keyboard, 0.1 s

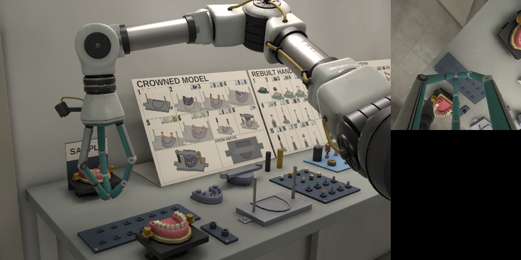R -169 333 780, 4 100 -2, 63 -1 78, 6, tips 0 -10 199, 9 6 199, -7 4 198. Base. Camera 417, 0 25 97, 100 -1 0

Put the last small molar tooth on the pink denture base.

> d8 s5 q11 x6
